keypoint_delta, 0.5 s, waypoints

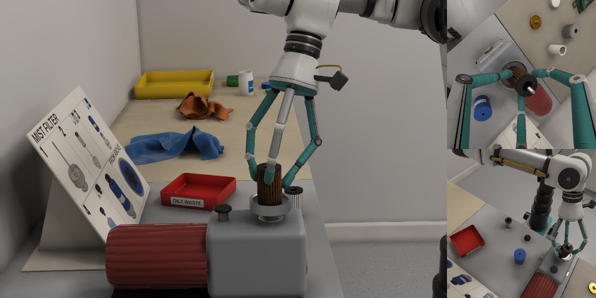R 64 369 1032, -27 91 -32, -89 -36 -27, 40, tips 0 -25 200, 24 14 199, -23 13 200. Camera 577, -1 30 96, 100 3 0

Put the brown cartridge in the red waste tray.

R499471500482494494517508505t500518495i482489495m520489494
